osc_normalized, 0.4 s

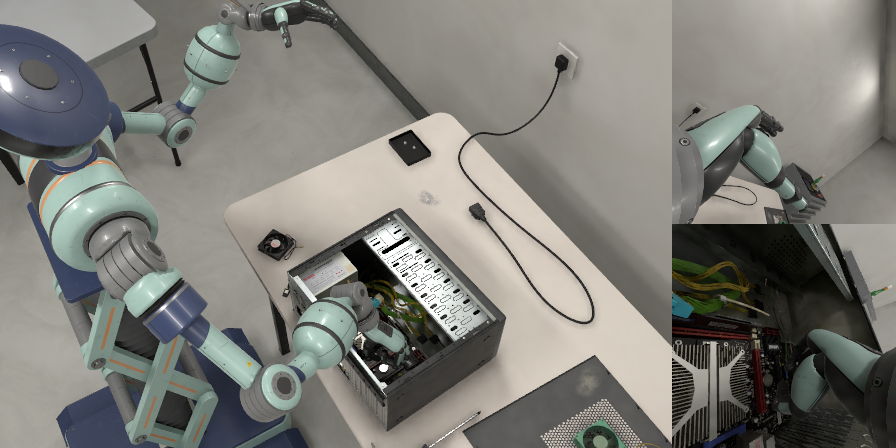R 482 -413 791, -28 -21 -94, 77 -63 -9, 9, tips 17 30 106, 18 64 108, 6 43 74, -10 40 66. L 626 144 1314, 3 -100 2, -99 -3 -15, 96, tips 15 12 123, 21 -106 124, 4 -106 125, -13 -107 122. Camera 21 -1130 2438, 27 55 -79, 87 -49 -4

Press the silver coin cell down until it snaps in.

[0.000, 0.000, 0.000, 0.000, 0.000, 0.000, 0.43, 0.316, 0.314, -0.101, 0.036, 0.445, -0.019, -0.020, 0.495, 0.301, -0.031, 0.301, 0.343, 0.000, 0.000, 0.000, 0.000, 0.000, 0.000, -1.00, 0.000, 0.000, 0.000, 0.000, 0.000, 0.000, 0.000, 0.000, 0.000, 0.000, 0.000, 0.000]
